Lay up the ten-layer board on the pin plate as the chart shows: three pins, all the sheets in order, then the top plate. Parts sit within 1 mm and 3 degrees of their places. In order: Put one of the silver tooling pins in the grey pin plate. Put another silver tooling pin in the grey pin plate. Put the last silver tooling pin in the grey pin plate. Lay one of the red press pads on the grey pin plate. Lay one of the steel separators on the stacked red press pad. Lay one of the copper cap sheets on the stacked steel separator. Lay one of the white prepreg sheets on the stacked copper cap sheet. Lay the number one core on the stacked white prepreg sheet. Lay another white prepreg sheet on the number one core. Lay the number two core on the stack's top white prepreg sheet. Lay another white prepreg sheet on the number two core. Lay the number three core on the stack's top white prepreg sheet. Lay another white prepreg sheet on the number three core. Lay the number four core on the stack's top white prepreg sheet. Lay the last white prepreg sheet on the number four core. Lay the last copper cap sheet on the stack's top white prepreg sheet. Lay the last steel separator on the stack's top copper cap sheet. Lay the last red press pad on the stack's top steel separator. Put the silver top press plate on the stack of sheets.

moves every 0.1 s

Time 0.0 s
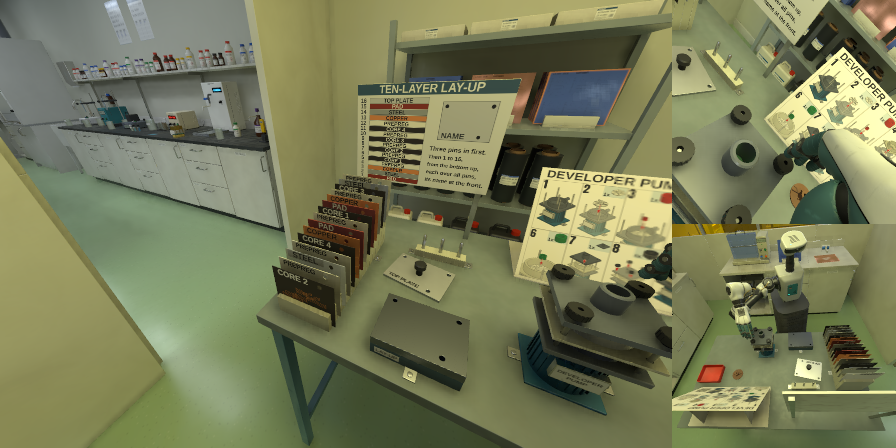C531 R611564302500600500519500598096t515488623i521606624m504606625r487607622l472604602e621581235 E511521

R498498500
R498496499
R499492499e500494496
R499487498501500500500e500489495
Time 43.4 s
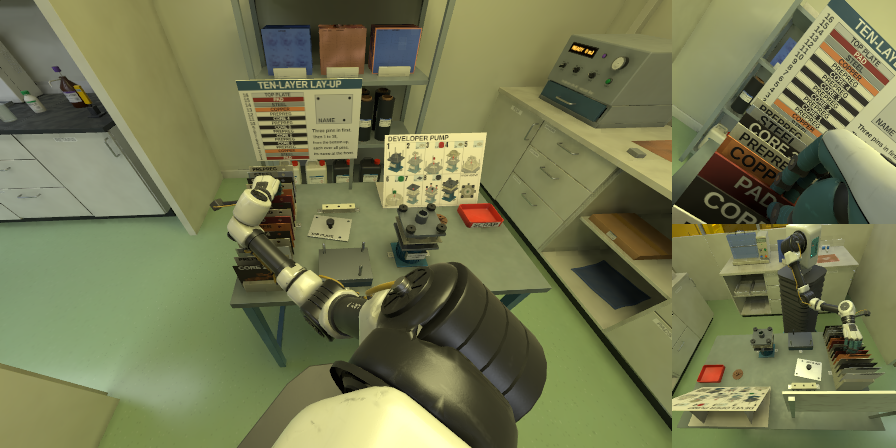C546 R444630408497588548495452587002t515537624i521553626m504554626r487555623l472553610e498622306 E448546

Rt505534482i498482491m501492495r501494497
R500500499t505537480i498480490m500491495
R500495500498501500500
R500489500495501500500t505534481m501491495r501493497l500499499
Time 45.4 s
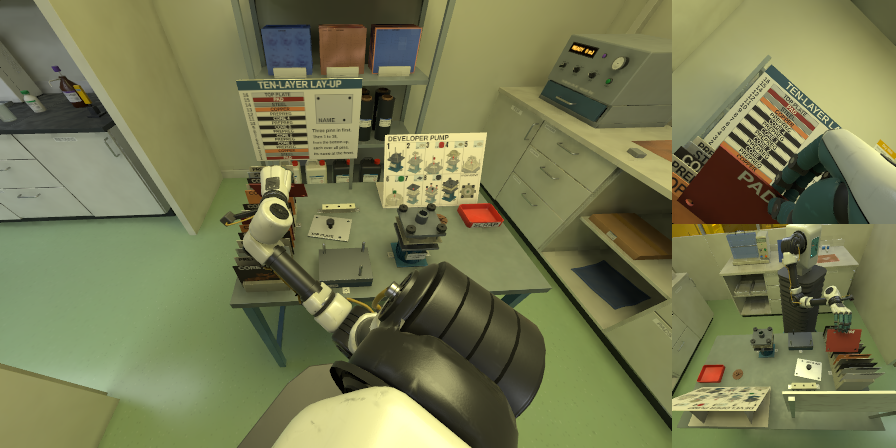C546 R460606392496566575487425565000t516541623i521553625m505552624r487551621l473550609e517632294 E448546

R534500478515507501500
R534506476513511502500
R533512477512513502500
R532518480512512502500
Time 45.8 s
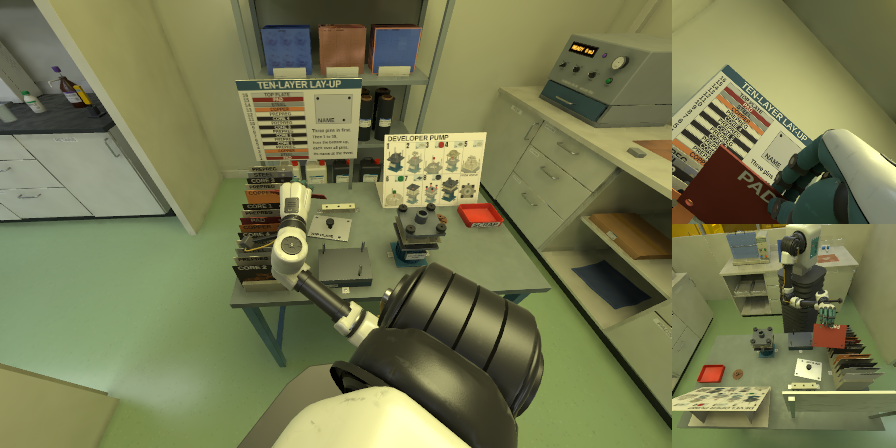C546 R475608383505549587497413550000t516541623i521553625m505552624r487551621l473550609e534634286 E448546

R530523482514510501500
R527526483515507499500
R525528481515504498500
R525529478515501498500
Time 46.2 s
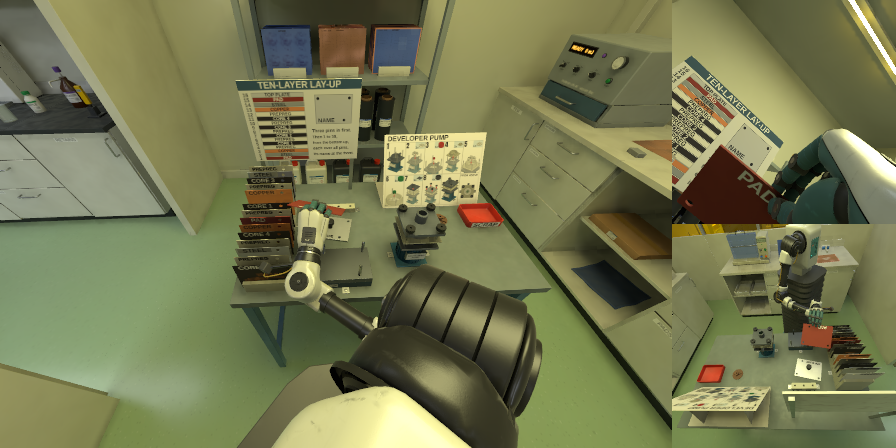C546 R487618376514530594501405530000t516541623i521553625m505552624r487551621l473550609e548633280 E448546

R525531473516498498500
R525531468516495497500
R526531464515493497500t503534481i498479490m500493497
R526529464514491497500
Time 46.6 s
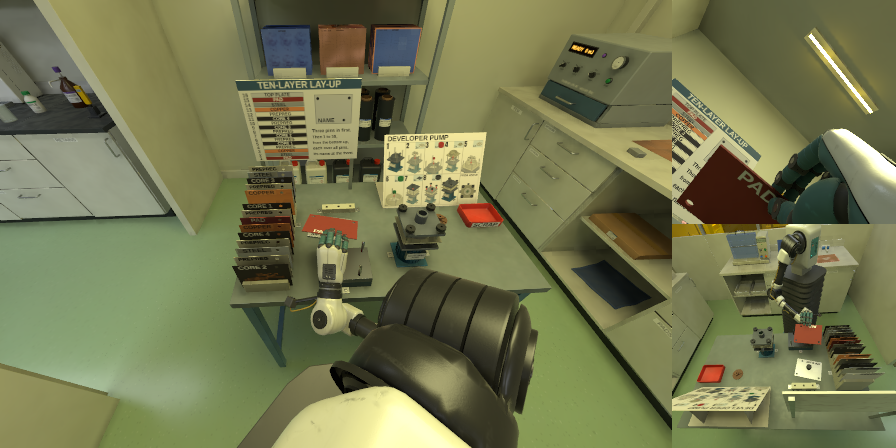C546 R498631362508507599496400507000t516541623i521553625m505552624r487551621l473550609e561628274 E448546

R524528469512490496500
R522527475509490496500i499477489
R518524485506492497500
R513519493504495498500
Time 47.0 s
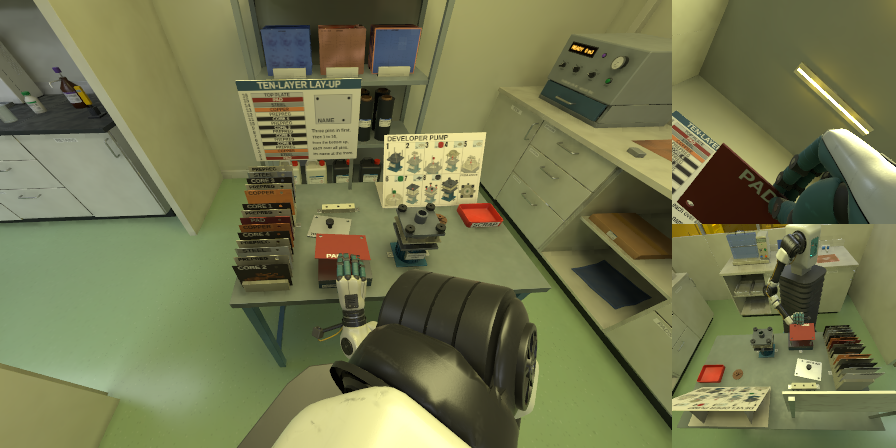C546 R507642351493493600491401493000t516542623i520554626m505553624r487551621l473550609e568624272 E448546

R506510498502497499500
hold
hold
hold
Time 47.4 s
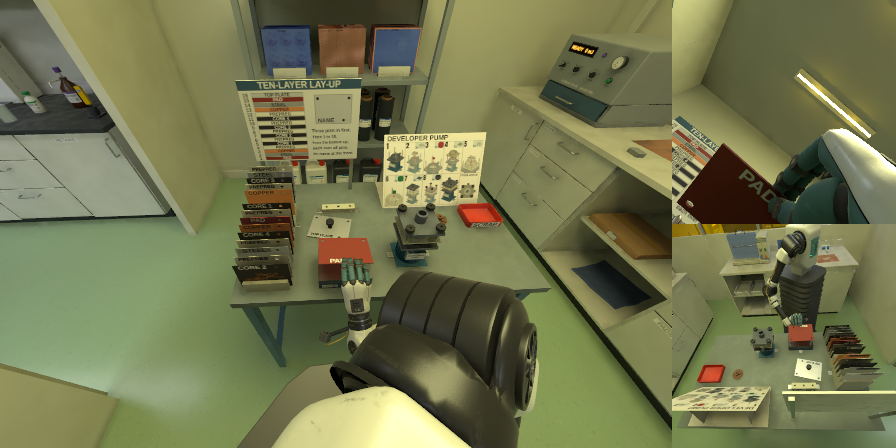C546 R509645351490491599490401491000t516542623i520554626m505553624r487551621l473550609e568624273 E448546

hold
hold
R497500501
R497500502
hold
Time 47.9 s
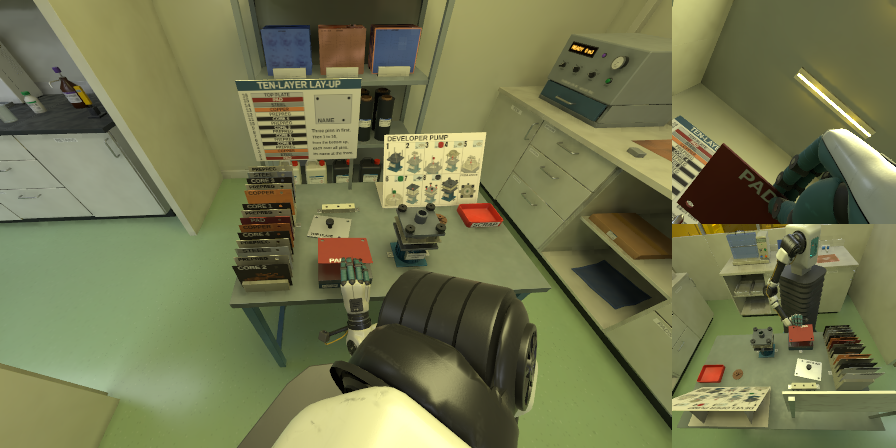C546 R508645351490492599490401491000t516542623i520554626m505553624r487551621l473550609e567625273 E448546

hold
hold
R500505499506500497500
R500511498511500494500t502533481i499477488r501499500
R499511499509500495500
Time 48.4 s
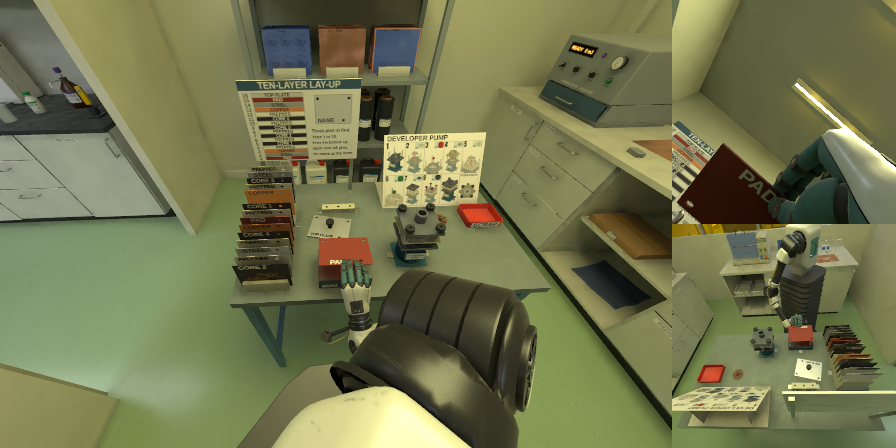C546 R509647351490484598486403483000t516542623i520554626m505553624r487551621l473550609e565626275 E448546

R499508500
R499506500
R499506500
R498507500
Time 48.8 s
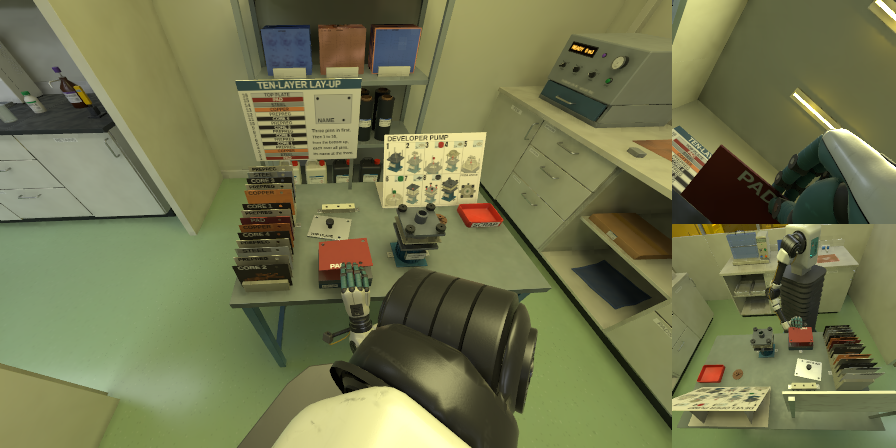C546 R509651351490481598484403480000t516541623i521553626m505553625r488552621l473550609e562627277 E448546

R498509500
R499509500
R499508500
R499508499
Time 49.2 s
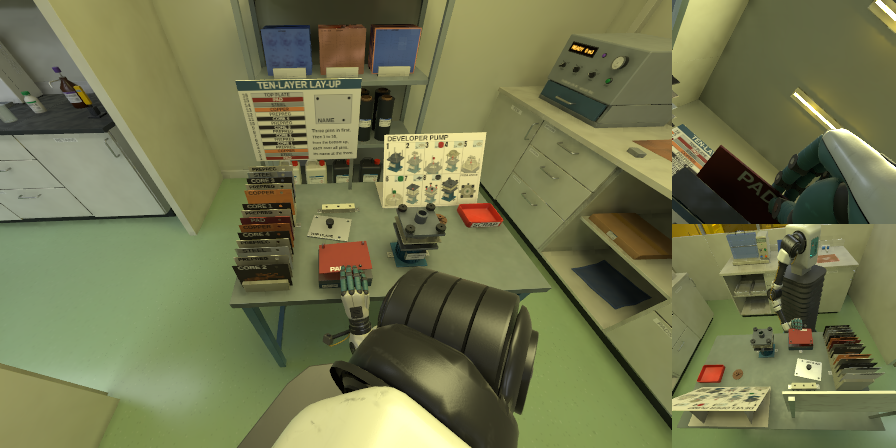C546 R509655351490481598485403480000t516541623i521553626m505553625r488552621l473550609e558629277 E448546

R498508499
R498506500498500500500
R499504501496500500500
R499502500494500500500
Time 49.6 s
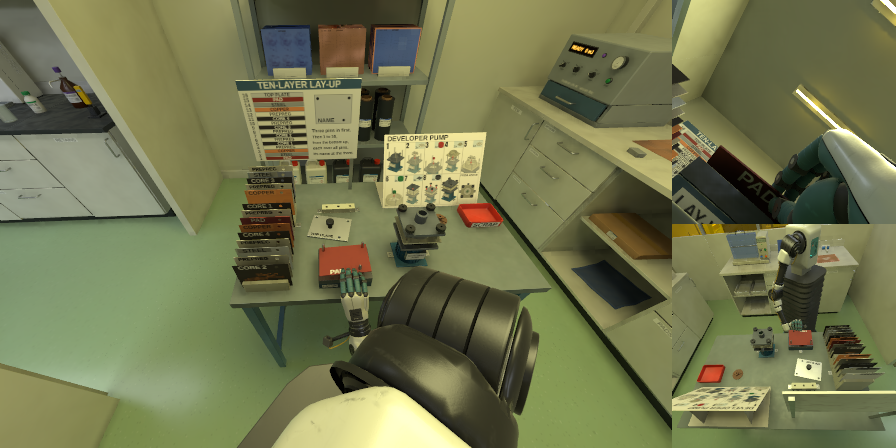C546 R509658351490484598485403483000t516541623i521553626m505553625r488552621l473550609e557630277 E448546

R499500500492500499500
R499498500490500500500
R499497499489501501500
R498498499488501502500
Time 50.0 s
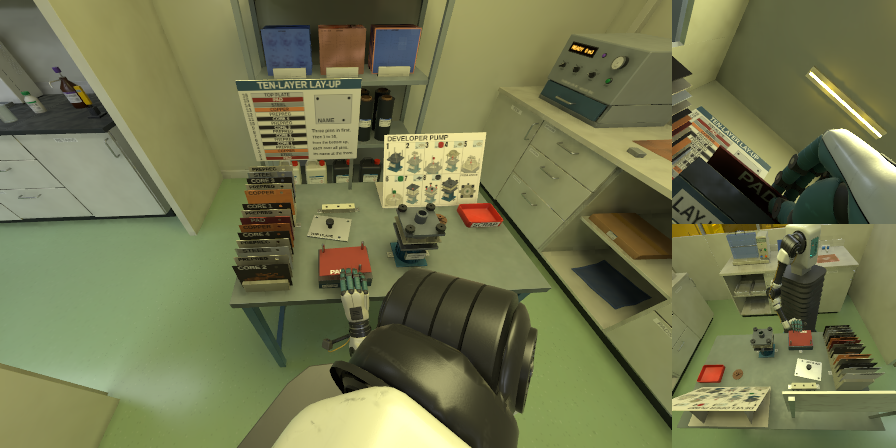C546 R509659351490498600485401496000t516541623i521553626m505553625r488552621l473550609e561628273 E448546

R498499500489501502500
R499499500493501501500
hold
hold
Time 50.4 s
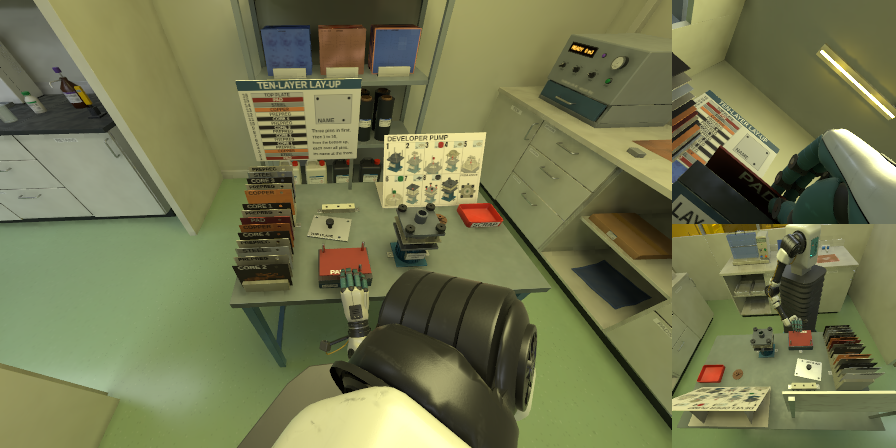C546 R509659351491509599488401507000t516541623i521553625m505552624r488552621l473550609e564627270 E448546

hold
Rt501518492i499489495m500497498r500499500
Rt500501500i500499500m500499500r500499500
Rt500498500i500502500m500502500r500502500l500502500
Rt500497500i500503500m500504500r500504500l500504500
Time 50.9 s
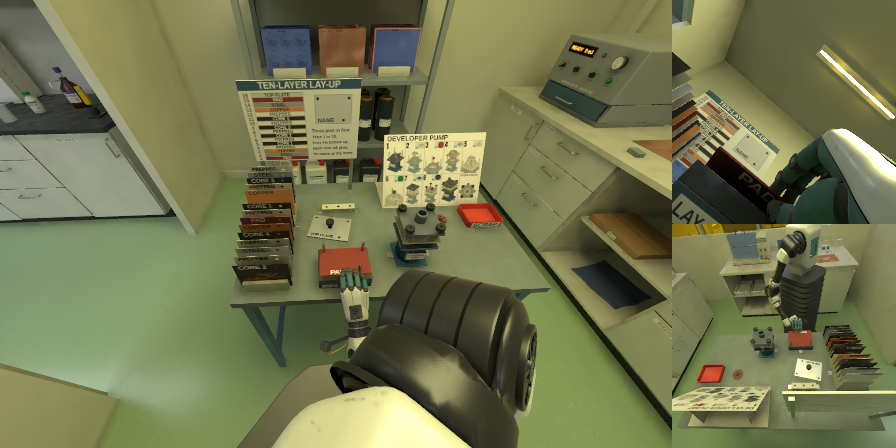C546 R509659351491508599487401507001t516538624i521555626m505554624r488552621l473551609e564627270 E448546

Rm500503500
hold
R499499490i500501500
R500499472t500499500
